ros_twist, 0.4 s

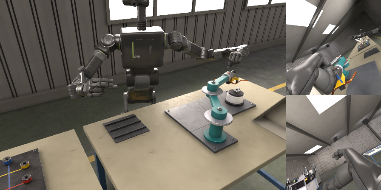R 625 -191 330, 19 98 -1, 80 -15 59, 80, tips 15 -1 124, 24 94 125, 6 94 125, -10 40 66, -22 39 59. L 251 523 228, 53 -51 -67, -49 46 -74, 0, tips 21 -44 80, 17 -48 124, 6 -44 75, -10 -40 66, -22 -39 60. Base. Camera 1459 -149 731, -87 9 -48, 11 99 -1

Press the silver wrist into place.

right_twist: {linear: {x: 0.000, y: -0.001, z: 0.000}, angular: {x: 0.00, y: 0.00, z: 0.00}}
right_gripper: {position: 0.080}
right_thumb: {thumb_x: 0.000, thumb_y: 0.000, thumb_z: 0.000}
right_index: {index_x: 0.000, index_y: 0.000, index_z: 0.000}
right_middle: {middle_x: 0.000, middle_y: 0.000, middle_z: 0.000}
right_ring: {ring_x: 0.000, ring_y: 0.000, ring_z: 0.000}
right_little: {little_x: 0.000, little_y: 0.000, little_z: 0.000}
left_twist: {linear: {x: 0.020, y: -0.005, z: -0.042}, angular: {x: 0.00, y: 0.00, z: 0.00}}
left_gripper: {position: 0.000}
left_thumb: {thumb_x: 0.000, thumb_y: 0.000, thumb_z: 0.000}
left_index: {index_x: 0.000, index_y: 0.000, index_z: 0.000}
left_middle: {middle_x: 0.000, middle_y: 0.000, middle_z: 0.000}
left_ring: {ring_x: 0.000, ring_y: 0.000, ring_z: 0.000}
left_little: {little_x: 0.000, little_y: 0.000, little_z: 0.000}
cmd_vel: {linear: {x: 0.000, y: 0.000}, angular: {z: 0.000}}
